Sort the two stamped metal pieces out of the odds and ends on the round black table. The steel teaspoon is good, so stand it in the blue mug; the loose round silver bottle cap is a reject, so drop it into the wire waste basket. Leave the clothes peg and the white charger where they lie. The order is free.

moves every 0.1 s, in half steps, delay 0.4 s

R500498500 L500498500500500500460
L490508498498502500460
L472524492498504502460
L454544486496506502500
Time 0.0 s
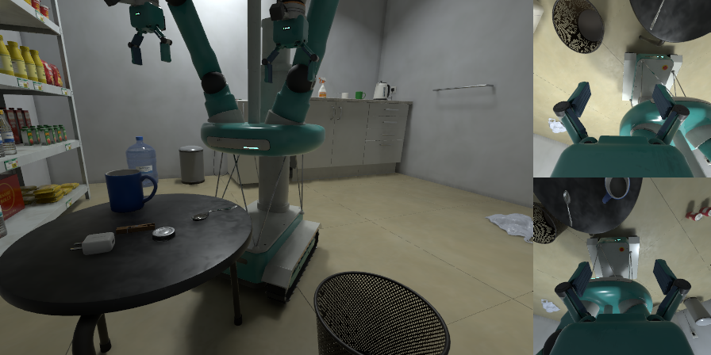C514 R421464428500600500409500542096e417391499 L512477407500600500409500543096e548387461

L440558480494508504460
L434566480494510504463
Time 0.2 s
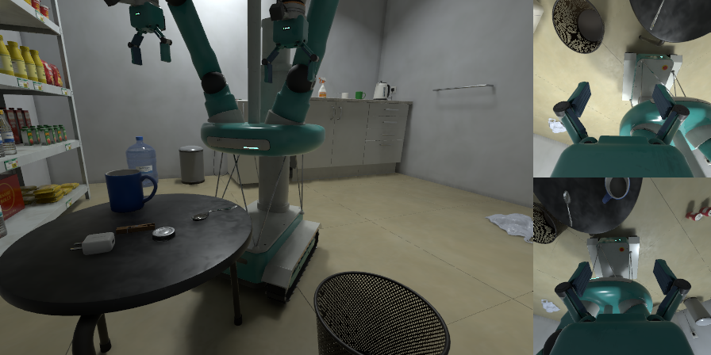C514 R421464428500600500409500542096e417391499 L512477407500600500410500543096e548387461

L436568480494510504500
L438570482494510506500
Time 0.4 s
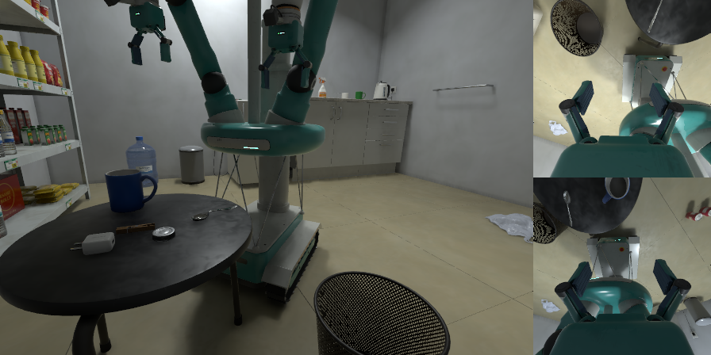C514 R421464428500600500409500542096e417391499 L508481406499600499410500544083e546388458

L440574482494510506500
L442576482492510504500
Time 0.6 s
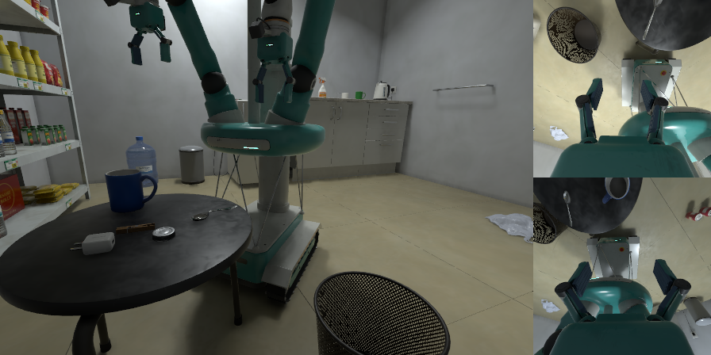C514 R421464428500600500409500542096e417391499 L501488403498600497412500547055e542390453

L446578484492508504500
L450580486494508506500
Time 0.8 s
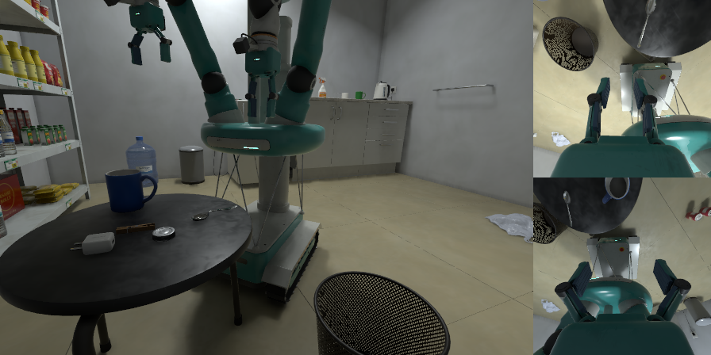C514 R421464428500600500409500542096e417391499 L494496401497600495414500551039e537393446

L454584486494508506500
L462586488494508504500
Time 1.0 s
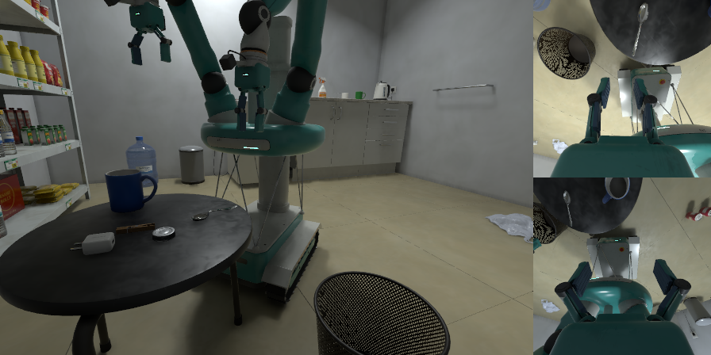C514 R421464428500600500409500542096e417391499 L488505399495600494416499554039e531397440

L468588490494508504500
L474586492496506504500
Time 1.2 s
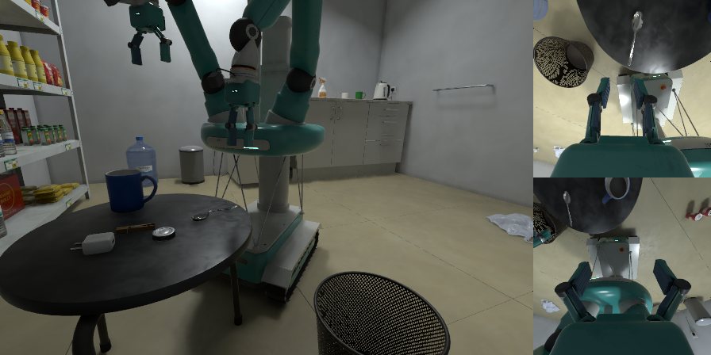C514 R421464428500600500409500542096e417391499 L482514397494599491417500556039e525402434

L482580494496506502500
L490564496496504502500
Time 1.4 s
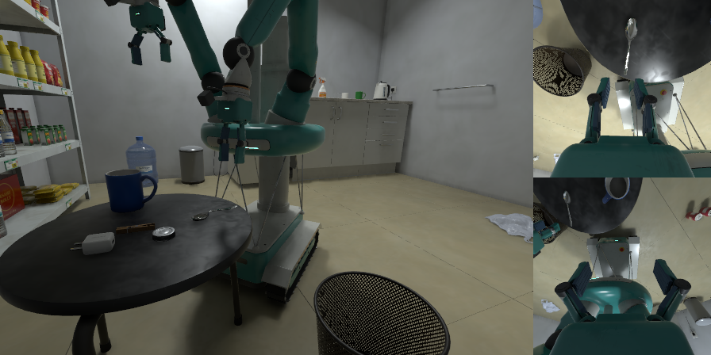C514 R421464428500600500409500542096e417391499 L477524396492599490419499559039e520408429

L496546498496502502500
L498526498
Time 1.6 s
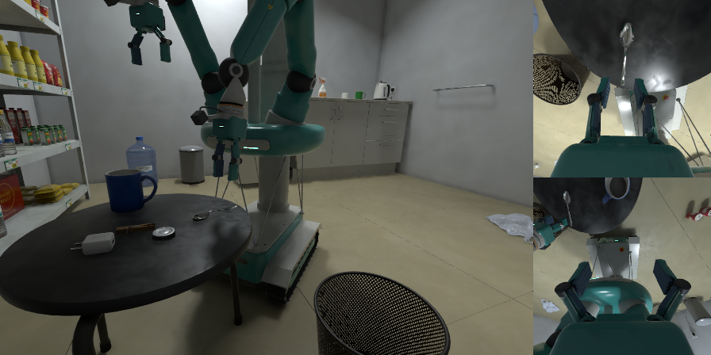C514 R421464428500600500409500542096e417391499 L474534395490599489421499562039e515415424

L500510500
hold
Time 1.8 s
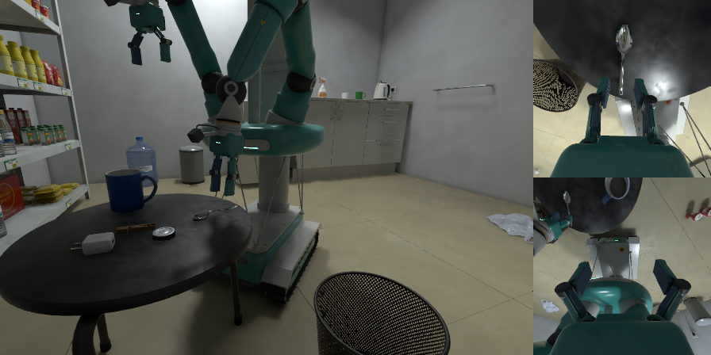C514 R421464428500600500409500542096e417391499 L472543394490599488422500563039e512423420

hold
hold
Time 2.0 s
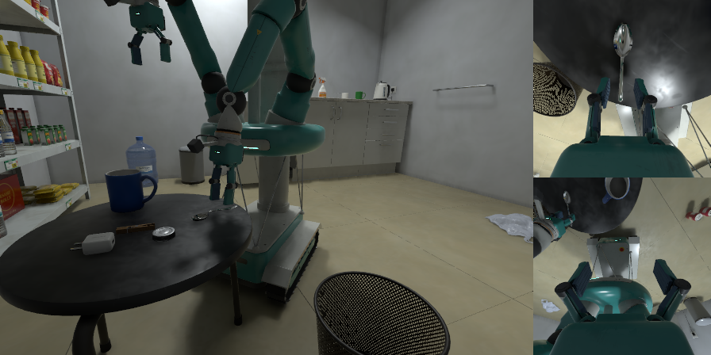C514 R421464428500600500409500542096e417391499 L472547394489599487423500564039e511427418

L500496500
L500500500500502500490
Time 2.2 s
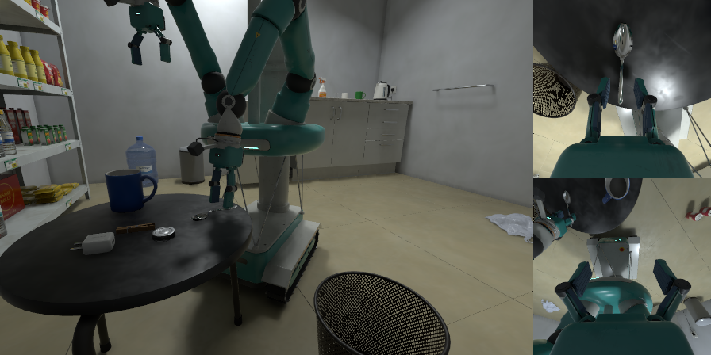C514 R421464428500600500409500542096e417391499 L471548394489598487423500563039e510428418

L502510498
L502520498500502500500
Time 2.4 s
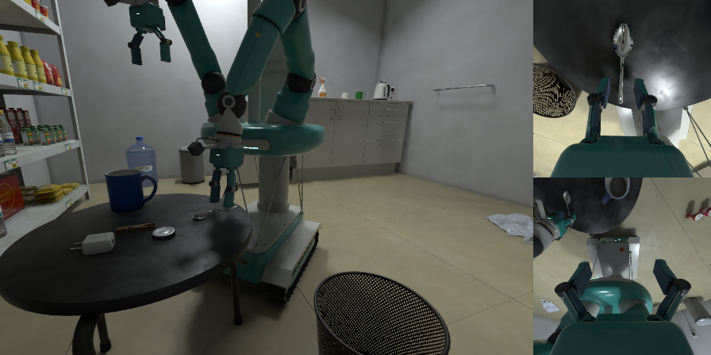C514 R421464428500600500409500542096e417391499 L472548394489598487423500563039e510428418

L500520500
L500514500
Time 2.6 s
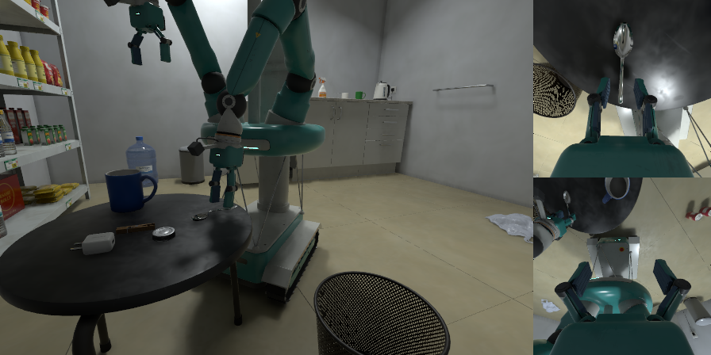C514 R421464428500600500409500542096e417391499 L472548394489598487423500564039e510428418

hold
hold
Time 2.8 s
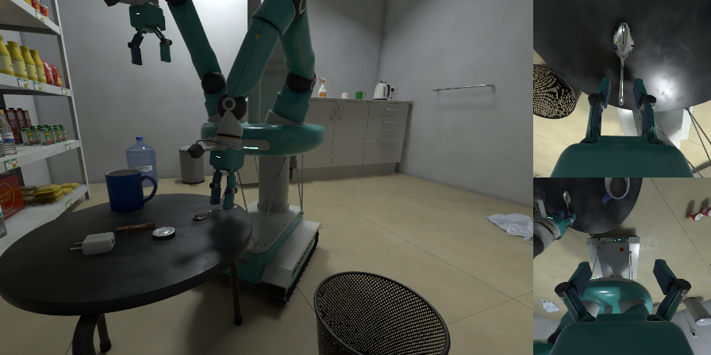C514 R421464428500600500409500542096e417391499 L472550394489599487423500564033e510429417

L500502500500500500490
L500502500500500500490
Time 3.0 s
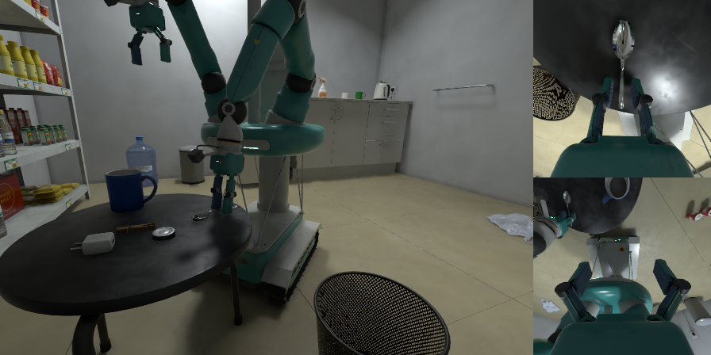C514 R421464428500600500409500542096e417391499 L472552394489599487424500565029e510432416

L500502500500500500490
L500502500500500500485
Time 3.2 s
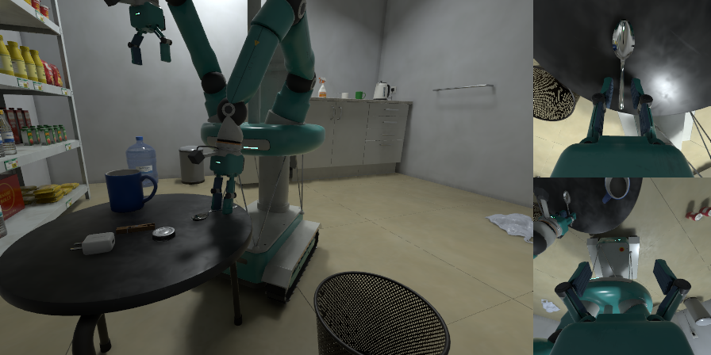C514 R421464428500600500409500542096e417391499 L472553394489599487424500565029e510432416

hold
hold
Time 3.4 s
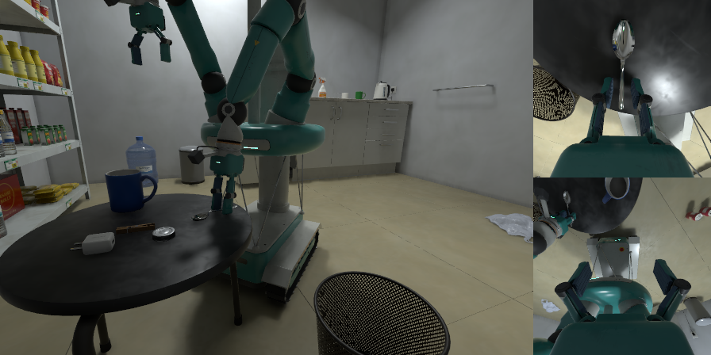C514 R421464428500600500409500542096e417391499 L472552394489599487424500565027e510432416

hold
hold
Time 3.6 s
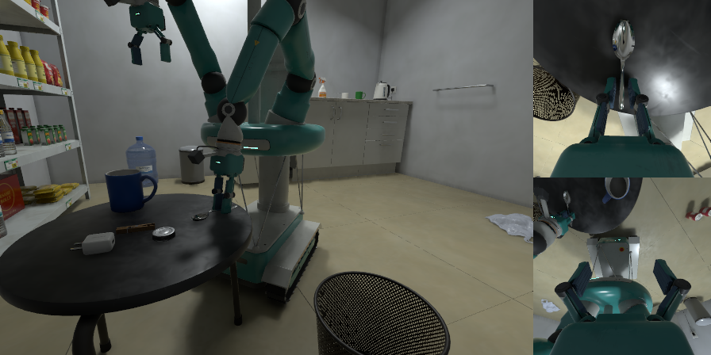C514 R421464428500600500409500542096e417391499 L472552394489599487424500565018e510432416

L502478500506494502500
L504456500512486504500
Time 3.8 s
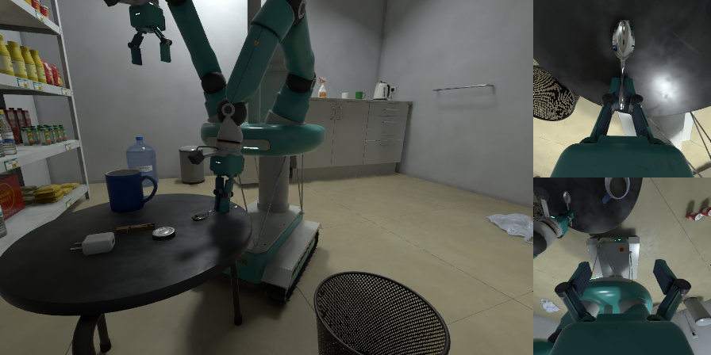C514 R421464428500600500409500542096e417391499 L472553394489599487424500565007e510432416

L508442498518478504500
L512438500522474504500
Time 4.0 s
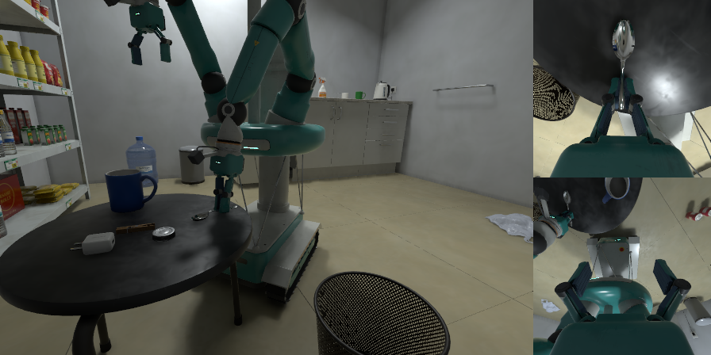C514 R421464428500600500409500542096e417391499 L472553394489599487424500564007e510432416

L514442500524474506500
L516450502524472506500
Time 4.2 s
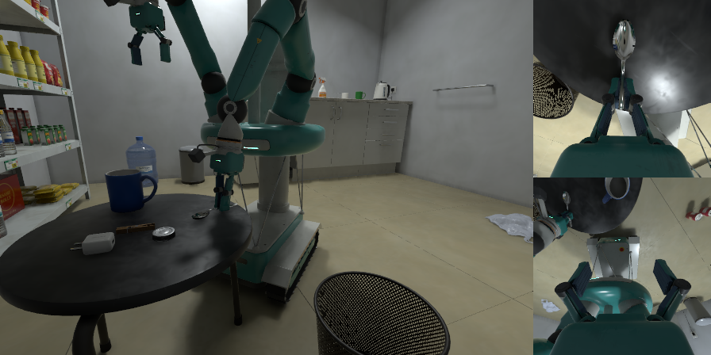C514 R421464428500600500409500542096e417391499 L472550394489599490421497562007e510431416

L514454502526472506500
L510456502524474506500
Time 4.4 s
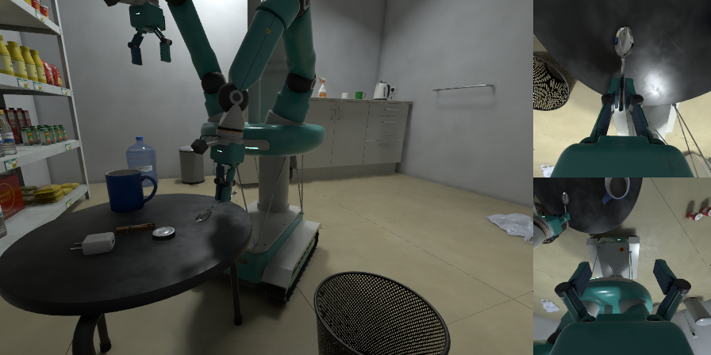C514 R421464428500600500409500542096e417391499 L473544394488599496416492554008e513427418

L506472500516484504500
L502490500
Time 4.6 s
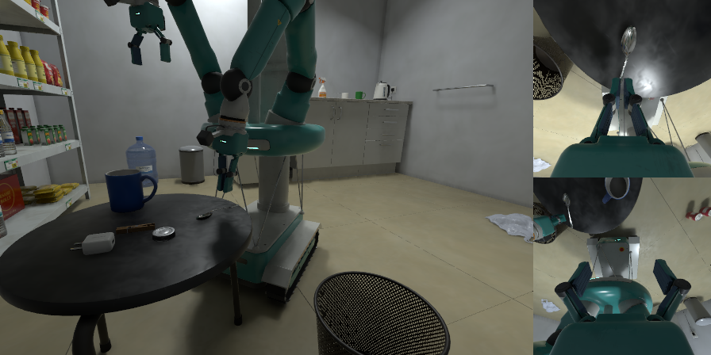C514 R421464428500600500409500542096e417391499 L475538394486599503412486544005e516423419

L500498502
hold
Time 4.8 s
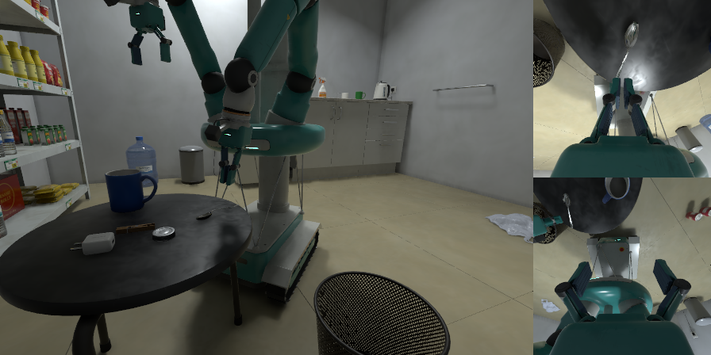C514 R421464428500600500409500542096e417391499 L476533394483598511408480533005e519421420

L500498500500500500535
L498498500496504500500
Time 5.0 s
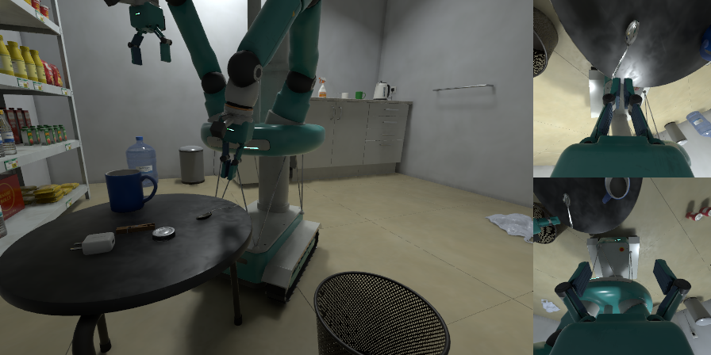C514 R421464428500600500409500542096e417391499 L477531394481597515407478528005e521420420

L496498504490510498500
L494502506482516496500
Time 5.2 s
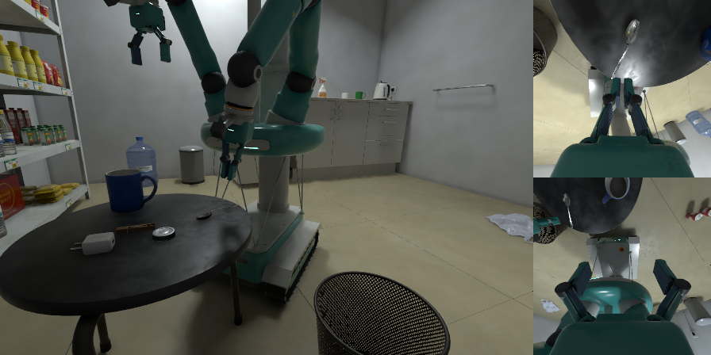C514 R421464428500600500409500542096e417391499 L476531394481597515407478528005e521420420

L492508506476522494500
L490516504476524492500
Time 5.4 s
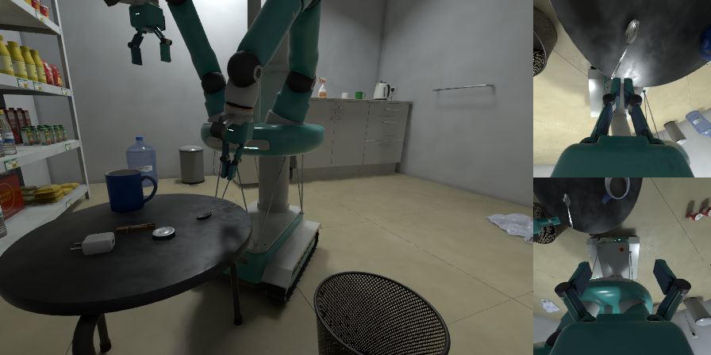C514 R421464428500600500409500542096e417391499 L476531394481597515407478528005e521421420

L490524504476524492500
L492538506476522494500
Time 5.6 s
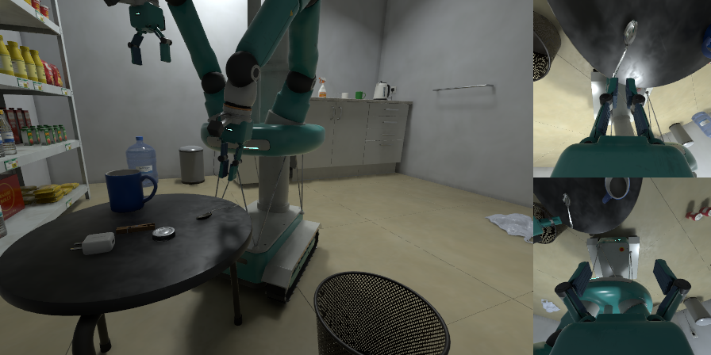C514 R421464428500600500409500542096e417391499 L476531394483598511408480534018e520420420

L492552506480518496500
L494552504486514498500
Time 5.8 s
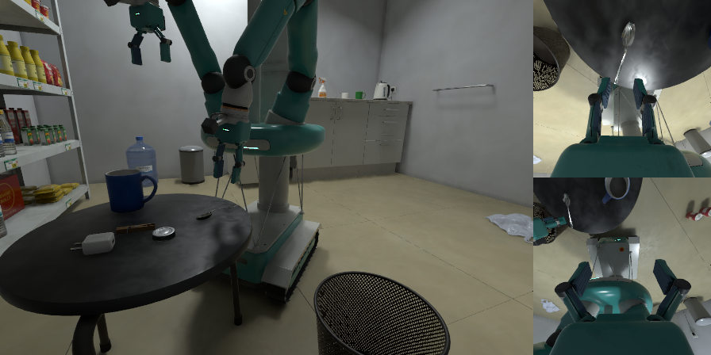C514 R421464428500600500409500542096e417391499 L475533395486599503411486544040e519419421

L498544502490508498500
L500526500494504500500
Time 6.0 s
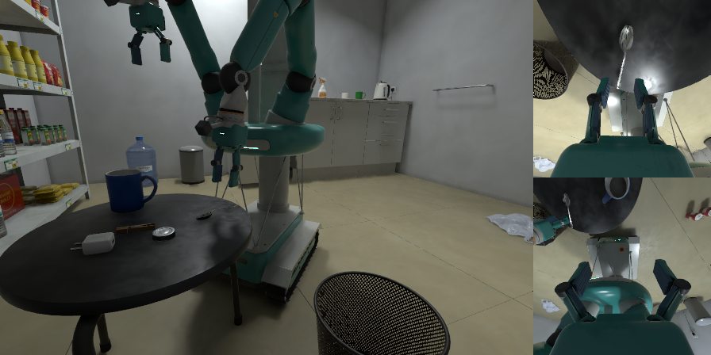C514 R421464428500600500409500542096e417391499 L474536395489599495415493552040e516419421

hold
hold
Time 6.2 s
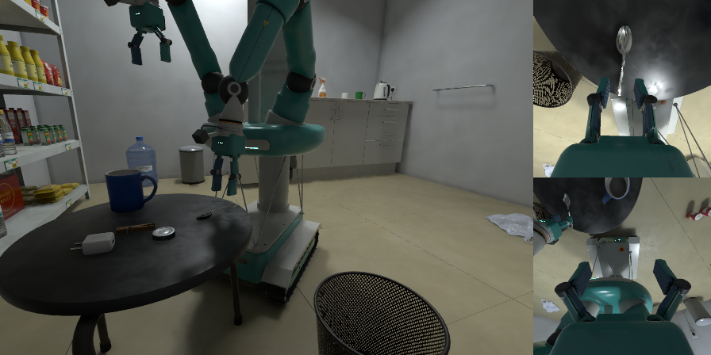C514 R421464428500600500409500542096e417391499 L473543396489599489418498558040e513422420

L500496500
hold
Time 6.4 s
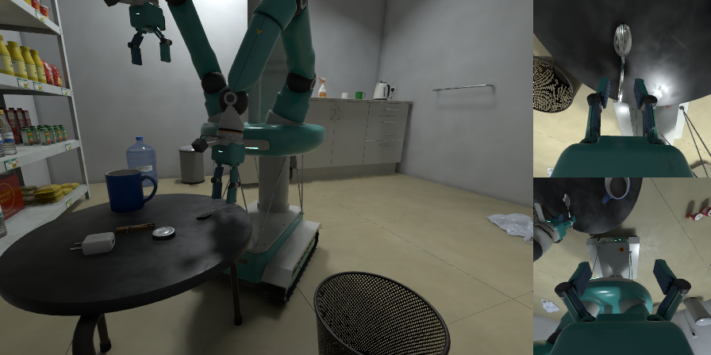C514 R421464428500600500409500542096e417391499 L473547396490599487420500560040e511426419

hold
hold
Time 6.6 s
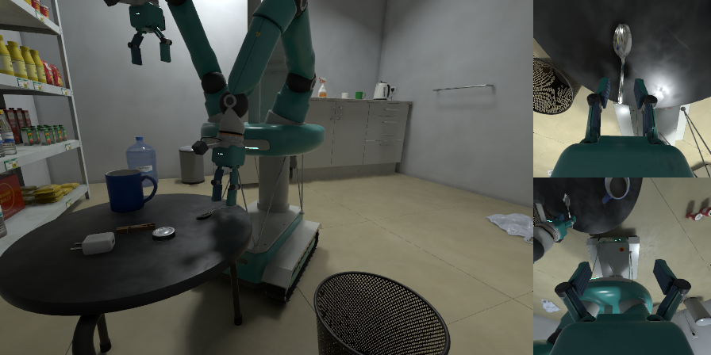C514 R421464428500600500409500542096e417391499 L473548396489598486420500560040e511427418

L502494500
hold
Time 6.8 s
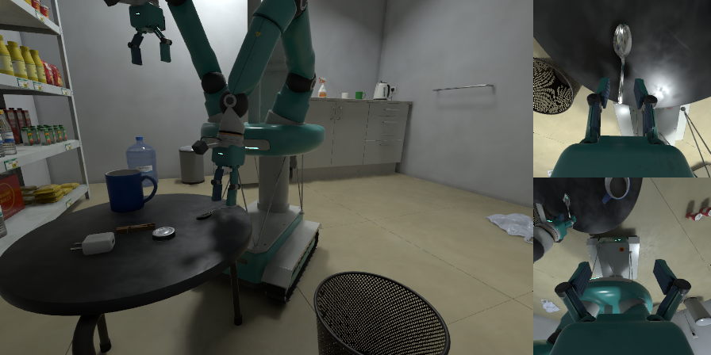C514 R421464428500600500409500542096e417391499 L473548396489598486420500560040e511427418

hold
L500498500
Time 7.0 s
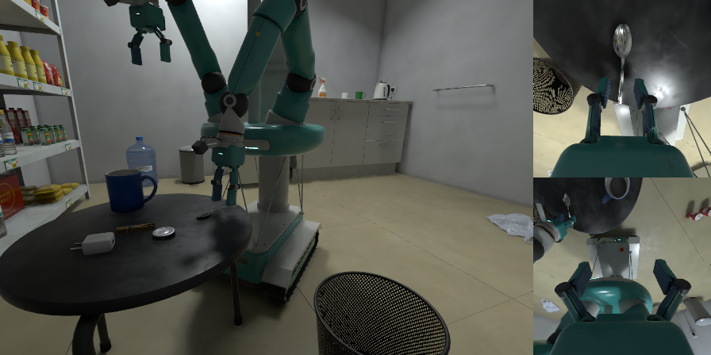C514 R421464428500600500409500542096e417391499 L473548396489598486420500560040e511427418

hold
L500502500500500500490
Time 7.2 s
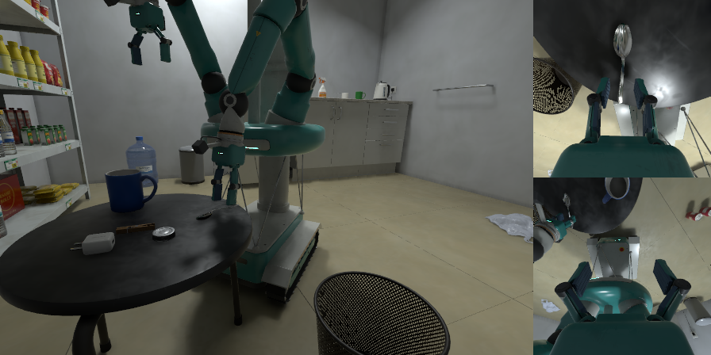C514 R421464428500600500409500542096e417391499 L473547396489598486420500560040e511427418

L500514500500502500500
L498524498500504500500
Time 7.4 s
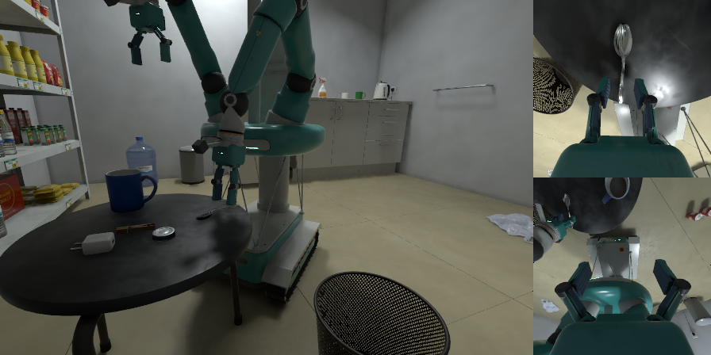C514 R421464428500600500409500542096e417391499 L473547396489598486420500560040e511427418

L498524500
L500514500
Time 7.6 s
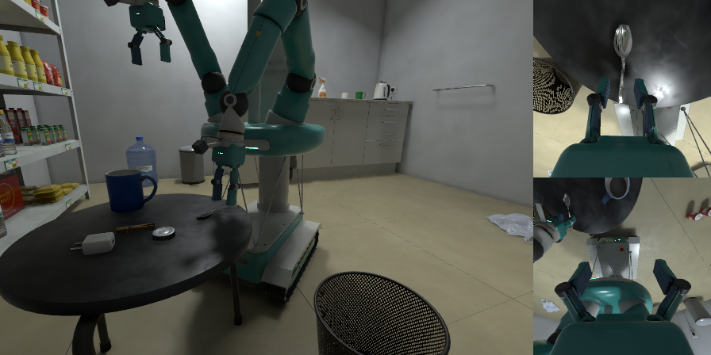C514 R421464428500600500409500542096e417391499 L473547396489598486420500560040e511427418

L500504500
L500500500
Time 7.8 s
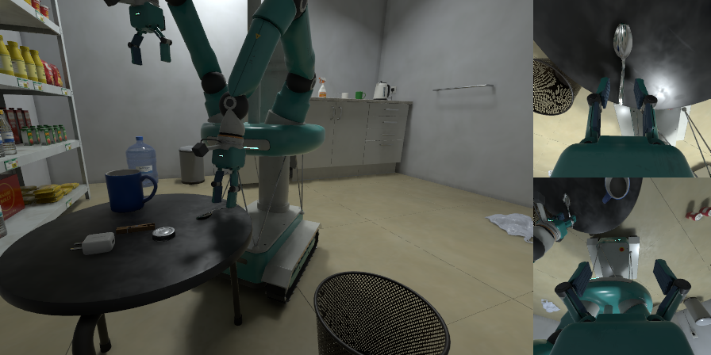C514 R421464428500600500409500542096e417391499 L473550396489598486421500561038e511428418

hold
L500500500500500500490
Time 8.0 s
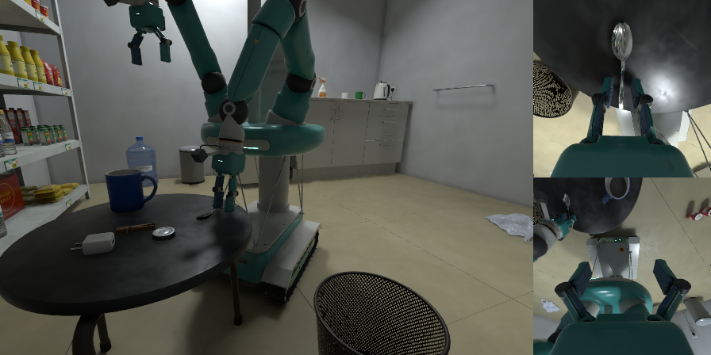C514 R421464428500600500409500542096e417391499 L473552396489599487421500562030e510431417

L500500500500500500490
L500500500500500500478
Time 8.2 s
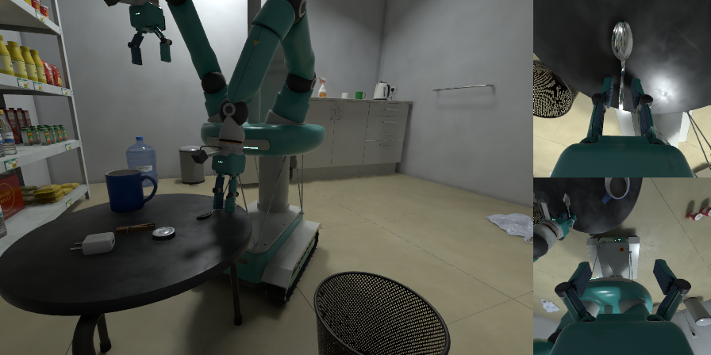C514 R421464428500600500409500542096e417391499 L473553396489598486421500562030e510432416

hold
hold
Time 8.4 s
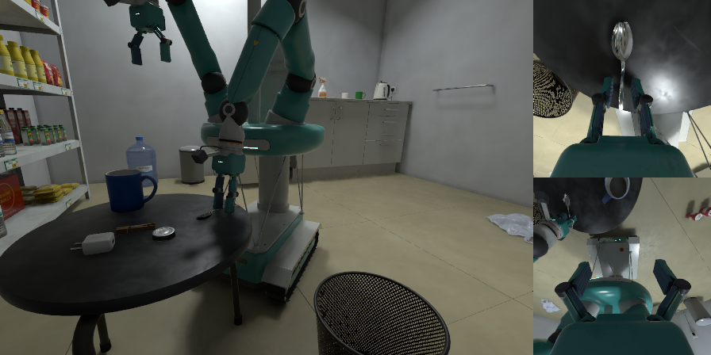C514 R421464428500600500409500542096e417391499 L473553396489598486421500562030e510431416

hold
hold
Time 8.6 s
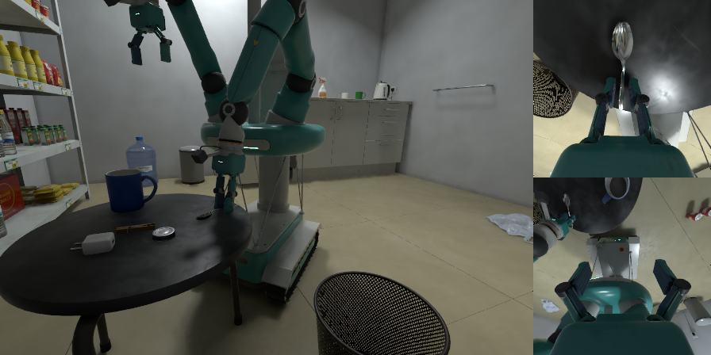C514 R421464428500600500409500542096e417391499 L473552395490599486421500562017e510431416

hold
L502478500506492502500
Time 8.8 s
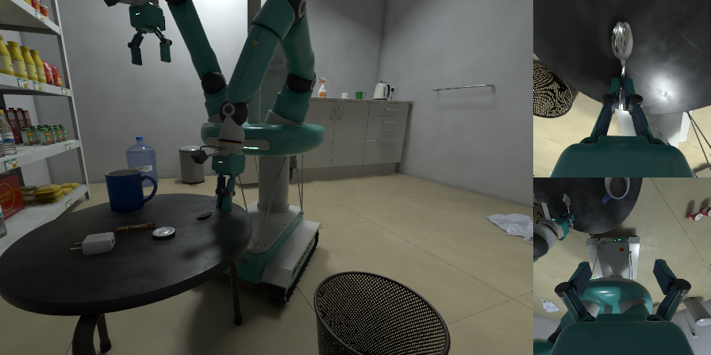C514 R421464428500600500409500542096e417391499 L473553396490599486421500562006e510432416

L504456500512484504500
L506442500516480504500
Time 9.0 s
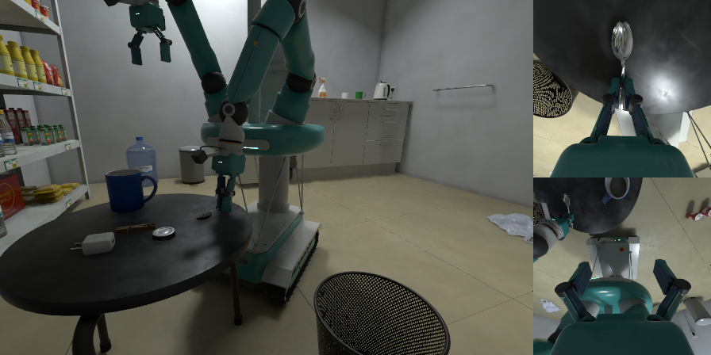C514 R421464428500600500409500542096e417391499 L473553396490599486421500562006e510432416

L510440502520476504500
L514444500524474506500
